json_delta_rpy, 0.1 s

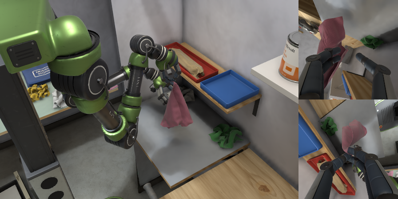R 488 -61 1272, 24 0 -97, -91 34 -22, 0, tips 0 0 144, 12 5 146, -12 4 146. L 534 13 1081, 3 -85 -53, 94 20 -26, 37, tips 0 28 145, 12 -26 146, -12 -26 146. Base. Camera -50 -884 1997, 35 68 -64, 86 -50 -7

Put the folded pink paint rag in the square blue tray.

{"left": {"position": {"x": -0.1, "y": -1.4, "z": -0.5}, "grip": 0.28, "thumb": {"thumb_x": 0.0, "thumb_y": -2.2, "thumb_z": 0.2}, "index": {"index_x": 0.0, "index_y": 2.2, "index_z": 0.0}, "middle": {"middle_x": 0.0, "middle_y": 2.7, "middle_z": 0.0}}}
